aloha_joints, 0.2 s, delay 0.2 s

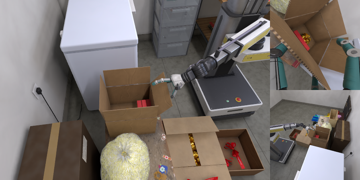R joints 60 82 80 -39 -45 109, 346 -727 310, -2 -84 -55, -87 -25 42, 130, tips 0 -73 146, 63 36 147, -63 36 146. Torso joints 384. Camera 1000 -946 1184, -61 6 -79, 13 99 -3
[1.046, 0.082, 0.080, -0.678, -0.777, 1.894, 0.92, 0.000, -0.073, 0.146, 0.063, 0.036, 0.147, -0.063, 0.036, 0.146, 0.384]

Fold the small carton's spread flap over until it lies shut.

[1.092, 0.108, 0.106, -0.735, -0.692, 1.912, 0.92, 0.000, -0.073, 0.146, 0.063, 0.036, 0.147, -0.064, 0.036, 0.147, 0.384]
